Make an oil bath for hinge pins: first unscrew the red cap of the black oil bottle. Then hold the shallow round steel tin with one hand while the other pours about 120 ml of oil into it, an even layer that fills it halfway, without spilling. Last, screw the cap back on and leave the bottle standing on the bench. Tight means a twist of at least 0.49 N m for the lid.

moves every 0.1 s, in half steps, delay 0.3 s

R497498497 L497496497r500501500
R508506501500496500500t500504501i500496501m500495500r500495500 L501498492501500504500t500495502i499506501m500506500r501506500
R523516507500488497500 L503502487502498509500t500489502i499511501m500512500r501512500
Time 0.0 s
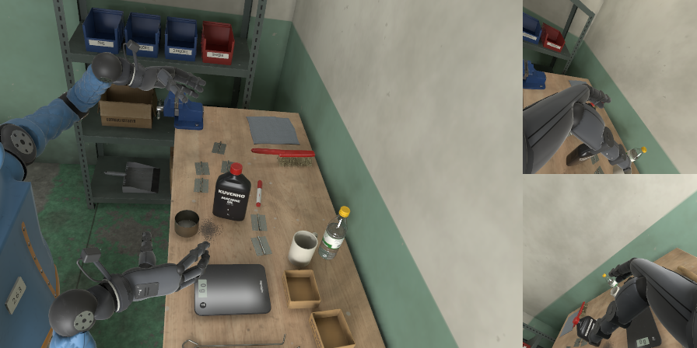C540 R481658376514520597599504485096t517487622i529606624m506607625r482607621e445713291 L473635490591531471474486404096t517513622i529394624m506393625r482393621e381675512

R539528510502482496500i500496501m500495500r500495500 L503506485503494516500i499508501m500512500r501512500e514464504
R550534514502480496500t500505501m500500501r500497500 L505510483504492520500i500505500m500505500r500505500e542474497
R561542518501476494500t500502501i500498500m500498500 L508510481503492523500t500497500i500504500m500504500r500504500e566488490
R570552523501470494500 L513514474504492527500t500497500e586492482
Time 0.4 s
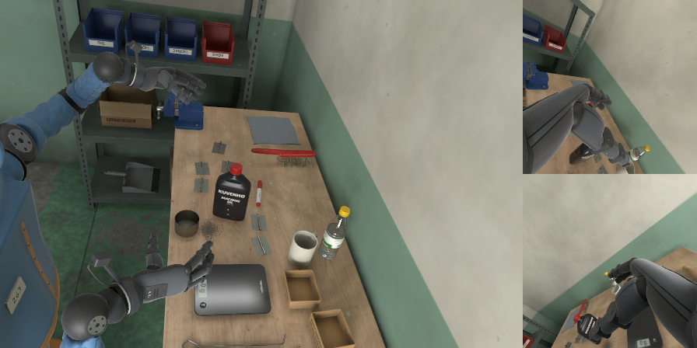C540 R486662378506519598600503493094t517491623i529602625m506602625r482602621e443715288 L474637488589538473477485404084t517504624i528404625m506403625r483404621e382669512

R572552522502468493500 L513512471504490527500t500494501i500503501m500503500e579478480
R561544515501472494500 L511510473505492525500t500500499i500501500e554464484
R547538511499476496500 L508508475505494525500t500497500i500503500m500501500e528448493
R540538511498476494500 L508508478503494523500t500488500i499508500m500504500e512432496
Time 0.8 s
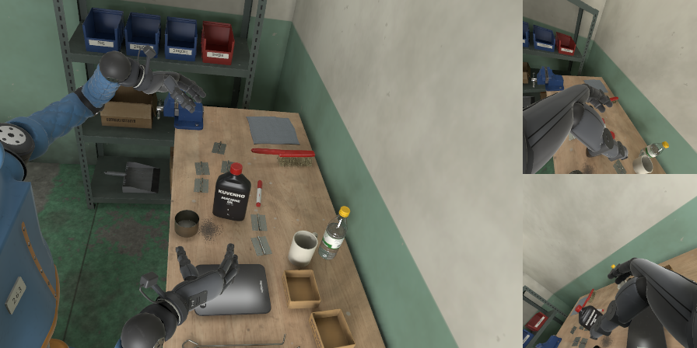C540 R498671383488519597599499512091t517493624i528600625m506601625r483600621e443713284 L476640485582553479485485402077t517500624i528407625m506407625r483407621e394667510

R535540508495476494500e513488513 L510512481503492523500t500498500i500499500m500501500e508430494
R532540505495476494500e520494540 L512516483505494525500t500503500m500499500e510432490
R527542504492472493500 L517518483504494527500e516436485
R520548502489470493500 L521524485505494532500e524438478
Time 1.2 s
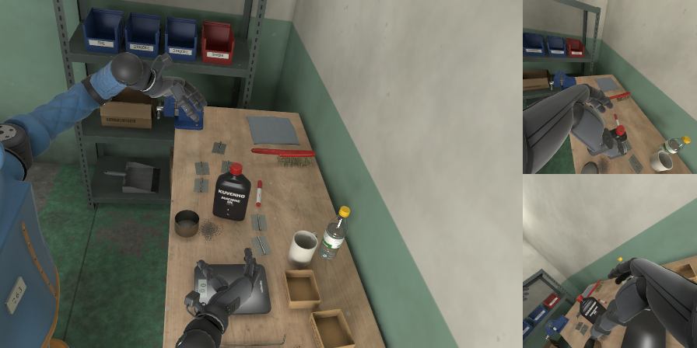C540 R509682386468522592594495534090t517493624i528600625m506600625r483600621e449707286 L479644480570570487496486401064t517491624i527413625m506410625r483407621e402652508

R512548496488470492500 L524530488506496533500e531446472
R501546492485468491500 L529532492509498534500e537458470
R494540489484470493500 L534538501509502534500e539466468
R490536488485474491500 L538544508506506533500e536476471
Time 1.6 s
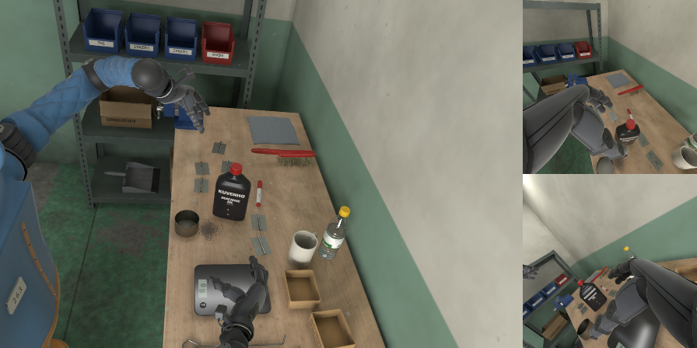C540 R514694386449529581583494555090t517493624i528600625m506600625r483600621e454704295 L483651477552585493503490401074t517499624i528408625m506407625r483407621e406638503

R484532487487478493500 L544550519507510531500e531476472
R484526487488482494500 L548552528508514529500e530476470
R486522489488484494500 L549554538509518526500e531492475
R488518492491486495500 L551558544506522523500e533512481
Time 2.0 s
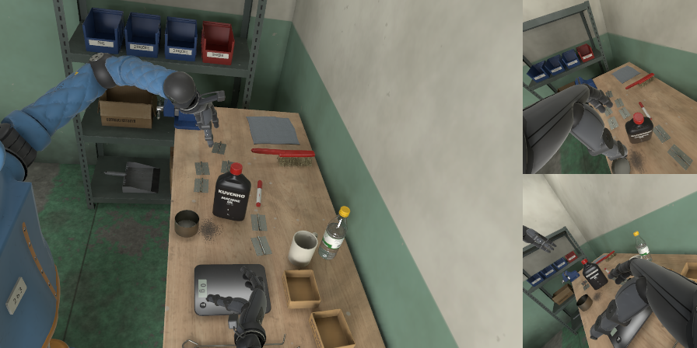C540 R512703383435540565570497572090t517493624i528600625m506600625r483600621e458698300 L492661480528596497500497400075t517499624i528408625m506407625r483407621e414632497

R492508493495492497500 L549556548505524519500e531520485
L543550547504522515500
R496498498 L537542542503520510500
L532536536501520507500
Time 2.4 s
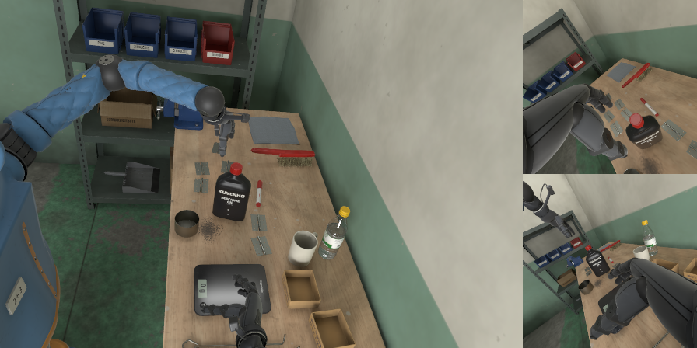C540 R510707381431546556563500578090t517493624i528600625m506600625r483600621e459696301 L502673488511599499487500401075t517499624i528408625m506407625r483407621e419631493

L525530531501516504500
L520524528501512504500
L511514514503508503500
L501504502
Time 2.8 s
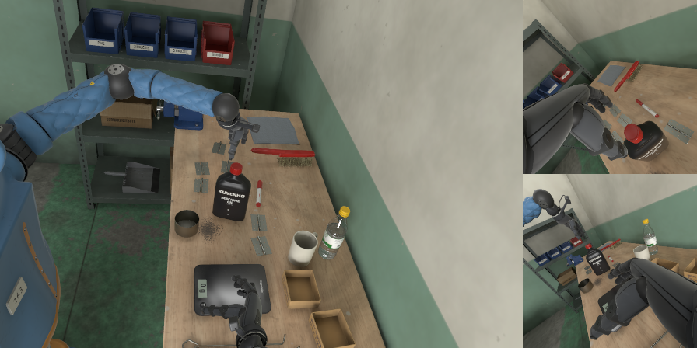C540 R509708381431547555562500578090t517493624i528600625m506600625r483600621e460696301 L511683498502600499471500404075t517499624i528408625m506407625r483407621e424637491

hold
hold
L499496498
hold
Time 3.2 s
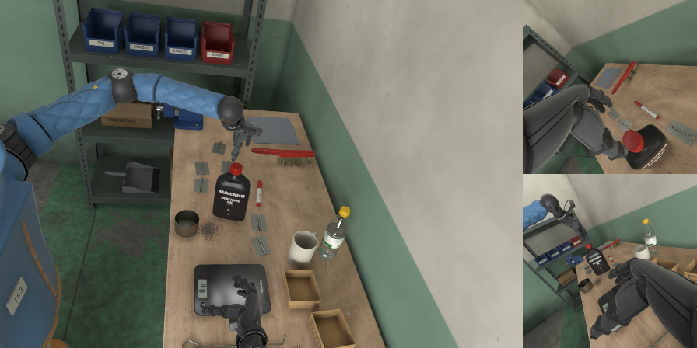C540 R509708381431547555562500578090t517493624i528600625m506600625r483600621e460696301 L512686500500600500468500405075t517499624i528408625m506407625r483407621e425638490

R496496498
R495494497
hold
hold
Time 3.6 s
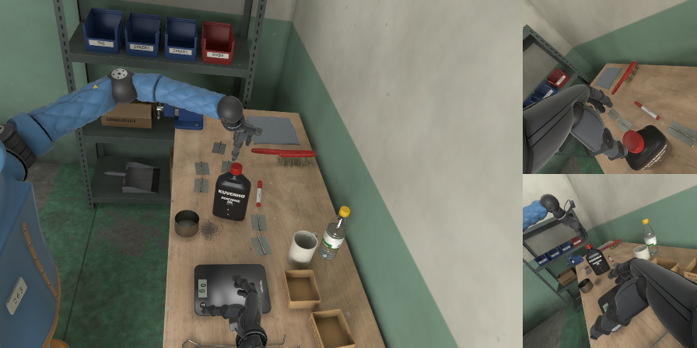C540 R509707381431547555562500578090t517493624i528600625m506600625r483600621e460696301 L512686501500600500468500405075t517499624i528408625m506407625r483407621e425638490

L496502483500498500500t500501500m500501500r500501500
L496512467497494500500t500496500i500505500m500507500r501507500
L497524464t500490500i499510500m500510500r500505500
L496536470500496500500m500505500r500505500
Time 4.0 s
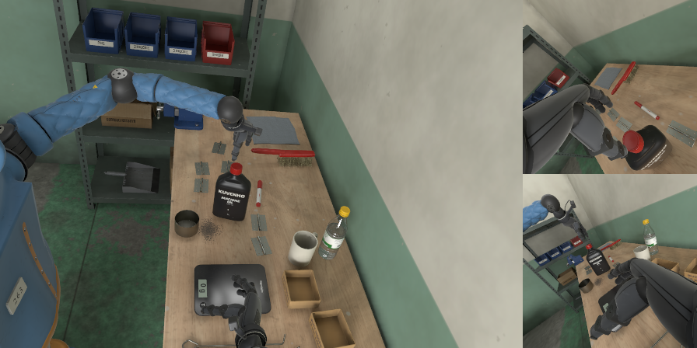C540 R509707381431547555562500578090t517493624i528600625m506600625r483600621e459697301 L512686499500600500469500405075t517499624i528408625m506407625r483407621e426638490

R496496498 L496540483t500497500i500503500m500505500r500505500
L497536493t500499500i500502500m500502500
L496530498t500502500i500500499m500501500
L497522500t500493500i500505500m500501500
